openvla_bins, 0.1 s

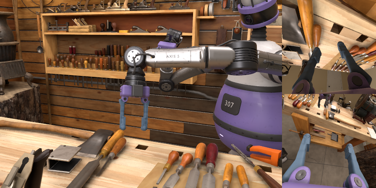R 86 -156 1244, -40 67 -62, -91 -21 36, 100. L -23 97 827, -3 99 -10, 97 6 23, 50. Camera 373, 0 -97 -24

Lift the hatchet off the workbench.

128 128 128 128 128 128 255 125 129 122 119 137 131 128
